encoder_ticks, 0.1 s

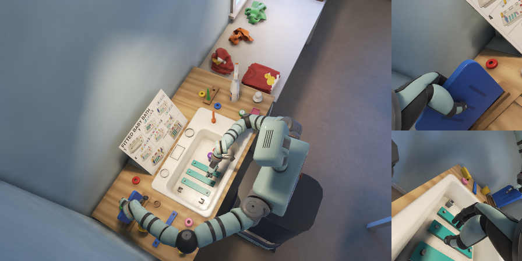R joints 54 23 -53 117 79 -91 32, 353 72 103, 0 0 -100, 17 99 0, 28, tips 13 19 105, 18 59 105, 3 59 105. L joints 99 80 -102 69 119 -48 20, 633 461 221, 0 0 -100, -100 0 0, 12, tips 13 -25 104, 17 -50 105, 4 -50 106. Torso joints 226. Base. Camera 93 508 1597, 29 -37 -88, -87 -48 -8
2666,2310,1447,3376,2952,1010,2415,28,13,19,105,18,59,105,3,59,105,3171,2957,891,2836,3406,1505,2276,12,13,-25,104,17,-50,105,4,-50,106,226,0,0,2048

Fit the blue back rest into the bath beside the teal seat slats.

2666,2310,1446,3377,2952,1010,2415,28,13,18,105,18,59,105,3,59,105,3196,2979,909,2860,3423,1462,2266,0,14,-35,101,17,-44,103,4,-46,104,226,0,0,2048
